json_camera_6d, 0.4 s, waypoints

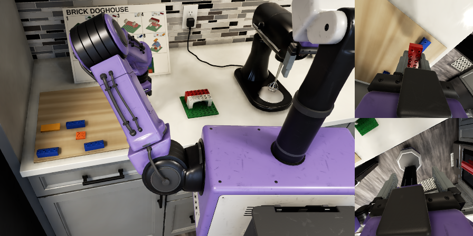R 360 -132 848, -6 72 69, 100 2 7, 94. L -138 -40 1048, -7 72 69, 62 57 -54, 30. Base. Camera 795, 7 -72 -69
{"right": {"position": [0.360, -0.132, 0.848], "rotation": [-0.039, -0.695, 0.718, 0.997, 0.019, 0.073], "gripper": 0.094}, "left": {"position": [-0.138, -0.040, 1.048], "rotation": [0.779, -0.390, 0.491, 0.623, 0.570, -0.535], "gripper": 0.030}, "base": [0.000, 0.000, 0.000]}

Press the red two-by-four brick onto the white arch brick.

{"right": {"position": [0.360, -0.131, 0.847], "rotation": [-0.039, -0.696, 0.717, 0.997, 0.020, 0.074], "gripper": 0.094}, "left": {"position": [-0.034, -0.082, 1.093], "rotation": [0.375, -0.622, 0.687, 0.925, 0.304, -0.230], "gripper": 0.000}, "base": [0.000, 0.000, 0.000]}
